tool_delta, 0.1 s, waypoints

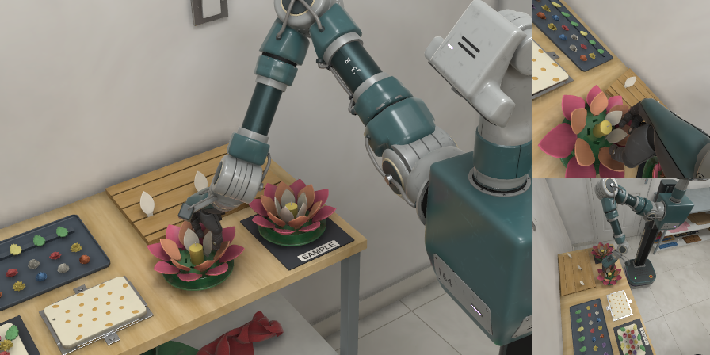R -162 975 1207, 2 100 5, -64 -2 76, 21, tips 15 22 124, 15 72 125, 6 44 74, -10 39 64, -22 40 58. Base. Camera 1035, -3 57 82, 100 5 0

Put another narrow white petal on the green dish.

R500500496500500501499t500500500i500499500m500500500r500500501l501499501 B500500500
